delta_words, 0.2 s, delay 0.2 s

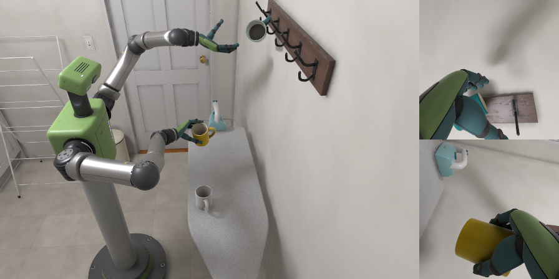R -53 830 1101, 91 41 4, 8 -27 96, 70, tips 15 5 126, 21 91 127, 5 90 125, -12 90 122, -28 94 108. L 77 398 1257, 83 -43 35, -54 -78 32, 96, tips 15 12 123, 21 -105 124, 4 -106 125, -13 -107 121, -28 -104 102. Camera 1983, -1 62 79, 100 1 0

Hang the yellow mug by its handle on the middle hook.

R right 18 up 98 near 18 tipaway 8 ccw 2 tipright 4 close 15t496537495i499485500m500486499r500497500l503497501 L right 0t500500500i500500500m500500499r500501500l500501501
